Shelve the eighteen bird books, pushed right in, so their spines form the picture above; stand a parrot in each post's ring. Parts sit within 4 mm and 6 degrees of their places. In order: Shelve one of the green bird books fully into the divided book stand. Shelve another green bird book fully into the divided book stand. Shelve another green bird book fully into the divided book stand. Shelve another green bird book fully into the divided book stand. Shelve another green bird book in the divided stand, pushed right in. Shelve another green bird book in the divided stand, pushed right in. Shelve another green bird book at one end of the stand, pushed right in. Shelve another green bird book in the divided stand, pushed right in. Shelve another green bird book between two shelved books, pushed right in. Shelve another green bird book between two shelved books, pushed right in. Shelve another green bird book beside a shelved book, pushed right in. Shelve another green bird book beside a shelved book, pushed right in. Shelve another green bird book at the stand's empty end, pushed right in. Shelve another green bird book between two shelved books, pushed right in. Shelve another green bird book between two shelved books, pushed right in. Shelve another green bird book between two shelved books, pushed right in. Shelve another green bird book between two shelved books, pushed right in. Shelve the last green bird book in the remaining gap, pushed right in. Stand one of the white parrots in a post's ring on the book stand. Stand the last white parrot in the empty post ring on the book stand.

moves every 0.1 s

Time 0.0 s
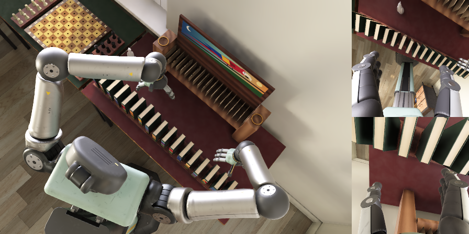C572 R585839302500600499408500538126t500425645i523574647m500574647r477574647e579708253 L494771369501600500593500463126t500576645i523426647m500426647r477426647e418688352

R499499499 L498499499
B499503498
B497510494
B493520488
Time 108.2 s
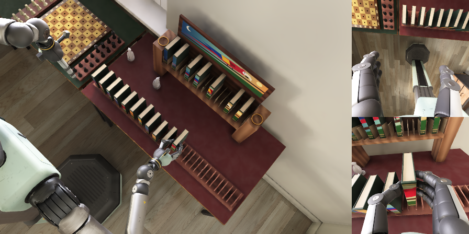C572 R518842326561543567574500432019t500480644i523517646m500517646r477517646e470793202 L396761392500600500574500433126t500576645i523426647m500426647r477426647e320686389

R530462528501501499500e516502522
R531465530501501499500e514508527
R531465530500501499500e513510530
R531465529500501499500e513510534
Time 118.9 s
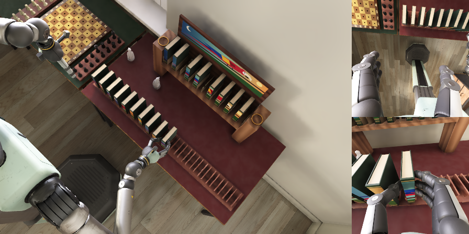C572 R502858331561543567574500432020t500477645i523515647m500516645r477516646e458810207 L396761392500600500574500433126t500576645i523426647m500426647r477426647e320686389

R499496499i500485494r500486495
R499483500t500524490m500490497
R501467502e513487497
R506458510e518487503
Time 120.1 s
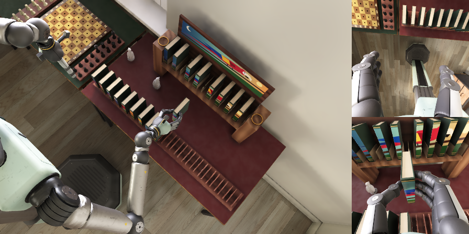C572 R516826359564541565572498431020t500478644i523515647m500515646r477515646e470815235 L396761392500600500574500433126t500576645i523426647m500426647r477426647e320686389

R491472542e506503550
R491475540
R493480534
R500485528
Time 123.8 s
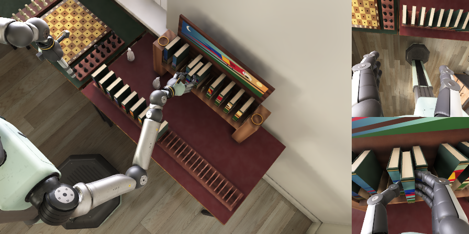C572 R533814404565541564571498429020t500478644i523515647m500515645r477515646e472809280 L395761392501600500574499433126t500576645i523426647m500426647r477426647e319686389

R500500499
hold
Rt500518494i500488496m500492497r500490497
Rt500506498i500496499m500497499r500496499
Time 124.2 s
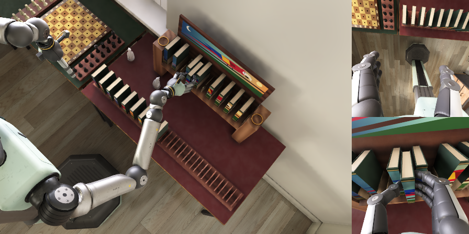C572 R533814404565541564571498429021t500477645i523515647m500516646r477516647e472809281 L395761392501600500574499433126t500576645i523426647m500426647r477426647e319686389

Rt500499500i500501500m500501500r500501500
hold
Ri500501500m500501500r500501500
Rt500499500m500501500r500501500
Rt500497500i500503500m500503500r500503500
Rt500496500m500503500r500503500
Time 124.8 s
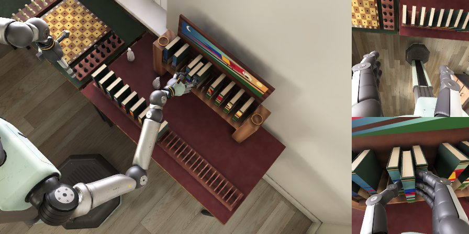C572 R533815404565541564571498429026t500474645i523518647m500518646r477518647e472809280 L395761392501600500574499433126t500576645i523426647m500426647r477426647e319686389

Rt500498500
Ri500504499m500504500r500504500
R498500498t500501500i500505499r500504500
R493509492500499501500t500502500m500503501
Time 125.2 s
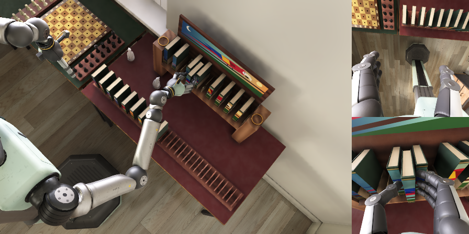C572 R533815404565541564571498429031t500473645i523521646m500522646r477522647e472809280 L395761392501600500574499433126t500576645i523426647m500426647r477426647e319686389

R487519486
R484528485500499501500
R483533489500498501500e493512484
R482528500501497501500e494507495
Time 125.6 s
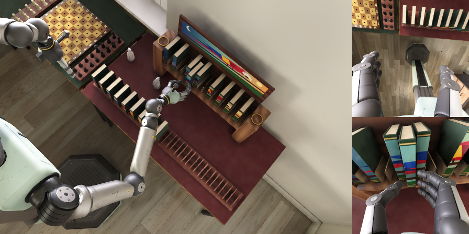C572 R526828398562542566573499431031t500474645i523524646m500524647r477524647e470814273 L395761392501600500574499433126t500576645i523426647m500426647r477426647e319686389

R484518511
R493509514500499500500
R504501512
R509499510
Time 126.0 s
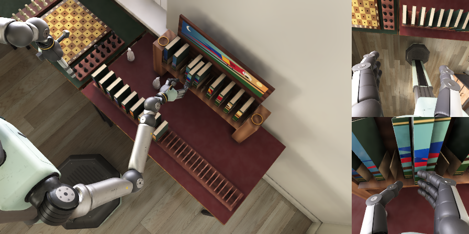C572 R524832404561542567574500433031t500475645i523523646m500524647r477524647e468815277 L395761392501600500574499433126t500576645i523426647m500426647r477426647e320686389

R511499510i500501501
R510499510
R509499509
R505498506
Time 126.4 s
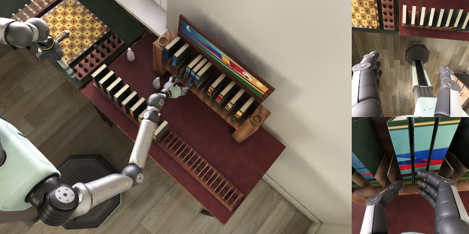C572 R528832408561542567574500432031t500475645i523524646m500524647r477524647e468812282 L395761392501600500574499433126t500576645i523426647m500426647r477426647e320686389

hold
hold
hold
R490497488i500501501e503504487
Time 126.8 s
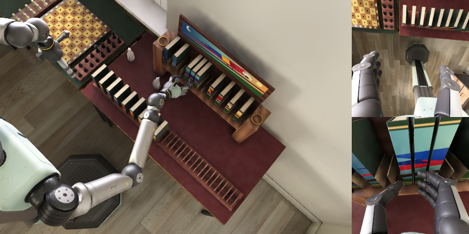C572 R528831408562542567574500432031t500475645i523524646m500524647r477524647e467812283 L395761392501600500574499433126t500576645i523426647m500426647r477426647e320686389

R479495474e503510472
R473499461e500514461
R472500454i500499500e499513455
R472503451e499510453
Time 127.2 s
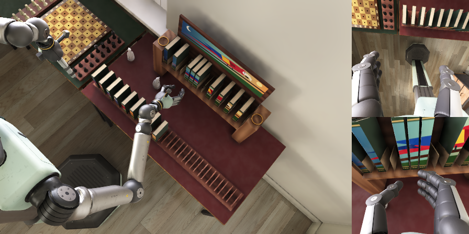C572 R517831391561542567574500433031t500475645i523524647m500524647r477524647e468817266 L395761392501600500574499433126t500576645i523426647m500426647r477426647e319686389

R473505451e499507452
R474506451e499503452
R475506451e499499452
R475506451e498495454
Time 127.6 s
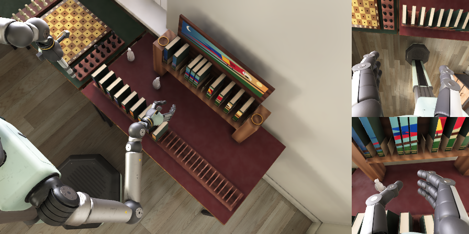C572 R506834370561542567574500433031t500475645i523524647m500524647r477524647e468819245 L395761392500600500574499433126t500576645i523426647m500426647r477426647e320686389

R474506451e497493455
R474506451e497491456
R474506451e495489459
R475509453e492489462
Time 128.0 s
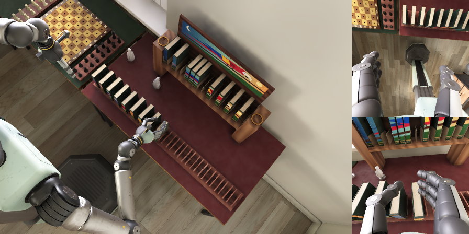C572 R495837351561542567574500433031t500475645i523524647m500524647r477524647e466814225 L395761392500600500574499433126t500576645i523426647m500426647r477426647e320686389

R475514455e490491465
R476525461
R479535469
R486538481
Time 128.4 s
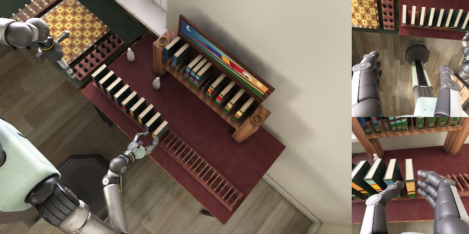C572 R485849333561542567574500433031t500475645i523524647m500524647r477524647e460812212 L395761392501600500574499433126t500576645i523426647m500426647r477426647e320686389

R493533492
R498520499
R500507501
R501500501
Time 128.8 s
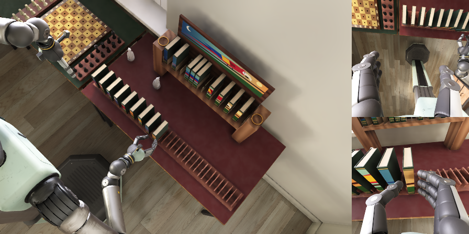C572 R484857333561542567574500432031t500475645i523524647m500524647r477524647e457814211 L396761392500600500574500433126t500576645i523426647m500426647r477426647e320686389

R500499500
hold
hold
R506501507
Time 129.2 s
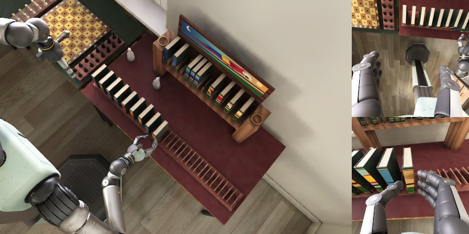C572 R485857333561542567574500433031t500475645i523524647m500524647r477524647e457814211 L395761392501600500574500433126t500576645i523426647m500426647r477426647e320686389

R514503514
R518503519e510502515
R516502518
R510500512
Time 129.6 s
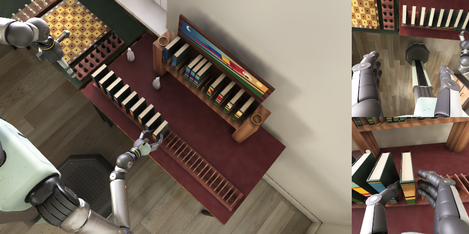C572 R492858341561542567574500432031t500475645i523524647m500524647r477524647e460816217 L396761392500600500574500433126t500576645i523426647m500426647r477426647e320686389

hold
hold
hold
Rt500501500i500497500m500498500r500498500
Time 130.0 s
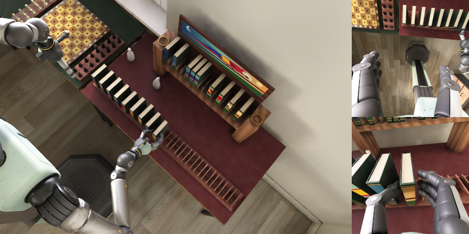C572 R492858341561542567574500432031t500474645i523524647m500524647r477524647e460816218 L395761392501600500574499433126t500576645i523426647m500426647r477426647e320686389

Rt500505500i500494500m500495500r500495500
Rm500495500r500495500
Rt500499500i500494500m500495500r500495500
Ri500494500m500494500r500495500
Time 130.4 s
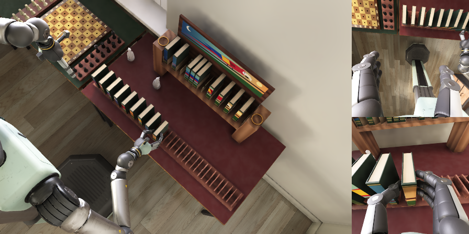C572 R492858341561542567574500432024t500476645i523518647m500518647r477518647e460816218 L396761392500600500574499433126t500576645i523426647m500426647r477426647e320686389

Ri500494500m500494500r500495500
Ri500493500m500494500r500495500
Ri500498500m500499500r500494500
Ri500498499m500499500r500499500
Rt500511497i500494497m500495498r500496498
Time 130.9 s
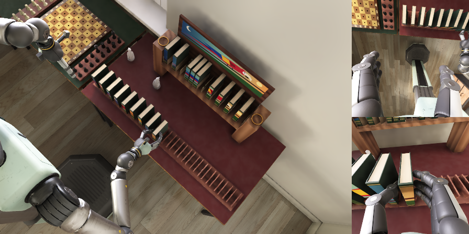C572 R492858341561542567574500432021t500474645i523513647m500513647r477513647e460816218 L396761392500600500574500433126t500576645i523426647m500426647r477426647e320686389

Rt500521493i500489496m500489496r500492496
Rt500527489i500486494m500486494r500487494
R499496499
R499482500i500485494m500486494
R502466500
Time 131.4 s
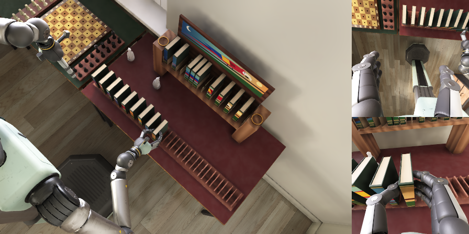C572 R492854341561542567574500432019t500476644i523512647m500513647r477513646e461815217 L396761392500600500574500433126t500576645i523426647m500426647r477426647e320686389

R514459500
R527459499e526472494
R539466498500500499500e528466493
R547472497e525466493
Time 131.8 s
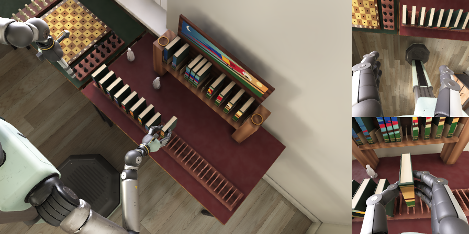C572 R506838341562542566574499432019t500476644i523512647m500513647r477513646e470804214 L396761392500600500574500433126t500576645i523426647m500426647r477426647e320686389

R548476496500501499500e521469494
R548475496
R549475496
R548476496
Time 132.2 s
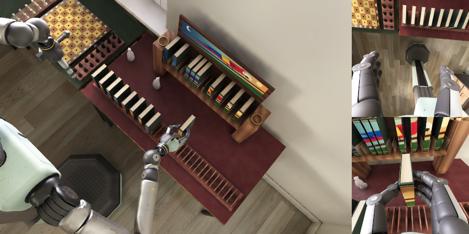C572 R529829339563542566573499432019t500476644i523512647m500513647r477513646e478792212 L396761392500600500574500433126t500576645i523426647m500426647r477426647e320685389

R549475496501501499500
R548477496
R549476497e511491510
R546476497500500499500
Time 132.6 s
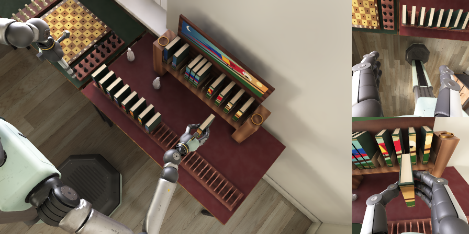C572 R548820338563541566572499431019t500476644i523512647m500513647r477513646e482787215 L396761392500600500574500433126t500576645i523426647m500426647r477426647e320686389

R542478497500501499500e505505515
R535482499500501499500e501515520
R527488506e501519525
R521493512
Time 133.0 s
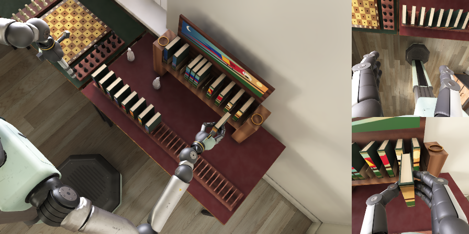C572 R566813339564541565572498431019t500476644i523512647m500513647r477513646e484791223 L396761392500600500574500433126t500576645i523426647m500426647r477426647e320686389

R514497514
R509497512
R505498508
R502497504
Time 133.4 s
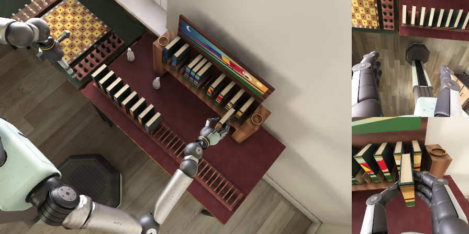C572 R571813344564541565572498430019t500476644i523512647m500513647r477513646e485793230 L396761392500600500574500433126t500576645i523426647m500426647r477426647e319686389

R500497501
hold
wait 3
R498498500
R498497501
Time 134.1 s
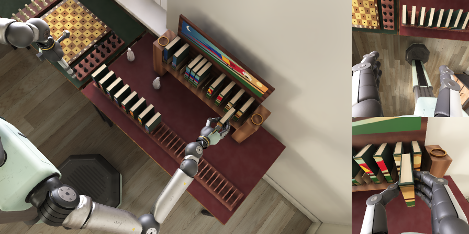C572 R571813344564541565572498430019t500476644i523512647m500513647r477513646e486793231 L396761392500600500574500433126t500576645i523426647m500426647r477426647e319686389

hold
R498498500
hold
hold
R500498499501500500500
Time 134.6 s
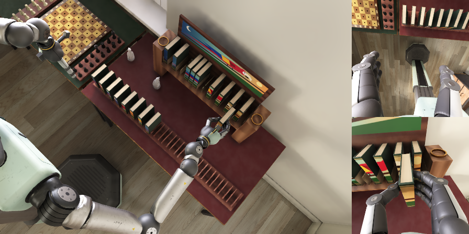C572 R571813345564541565572498430019t500476644i523512647m500513647r477513646e486794231 L396761392500600500574500433126t500576645i523426647m500426647r477426647e320686389

R502498498
R502498499501501500500
R501498502
R503498505
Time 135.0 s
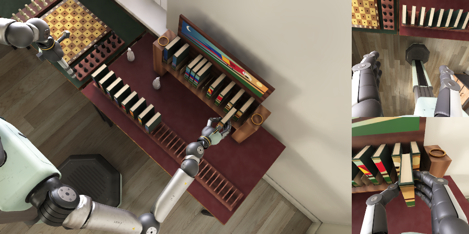C572 R572813344565540565571499430019t500476644i523512647m500513647r477513646e486794232 L396761392500600500574500433126t500576645i523426647m500426647r477426647e320686389

R505498508
R503498505
hold
hold
